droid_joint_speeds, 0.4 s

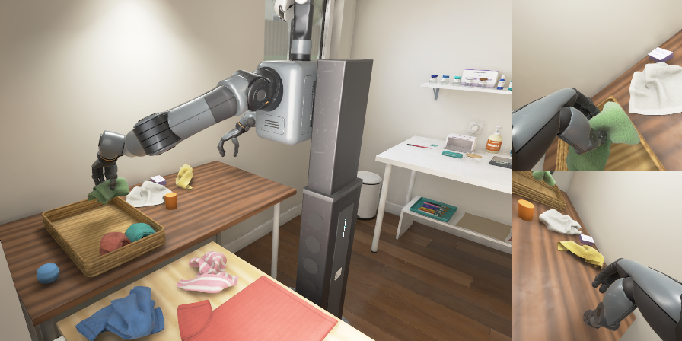R joints 21 50 -40 106 47 -51 8, 566 -170 872, 0 1 -100, 79 61 0, 44, tips 17 17 124, 26 77 125, 6 77 124, -15 78 121. L joints 10 74 -32 98 50 -37 32, 574 444 888, 2 -1 -100, -100 0 -2, 19, tips 18 -32 123, 25 -67 124, 6 -67 124, -14 -64 122. Torso joints 722. Base. Camera -560 910 1378, 61 -70 -36, -75 -66 2

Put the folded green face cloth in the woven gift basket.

[0.00, 0.00, 0.00, 0.00, 0.00, 0.00, 0.00, 0.55, 0.000, 0.000, 0.000, 0.000, 0.000, 0.000, 0.000, 0.000, 0.000, 0.000, 0.000, 0.000, 0.12, -0.13, -0.10, -0.31, 0.12, 0.11, -0.24, 0.96, 0.000, 0.000, 0.000, 0.000, 0.000, 0.000, 0.000, 0.000, 0.000, 0.000, 0.000, 0.000, 0.000, 0.000, 0.000, 0.000]
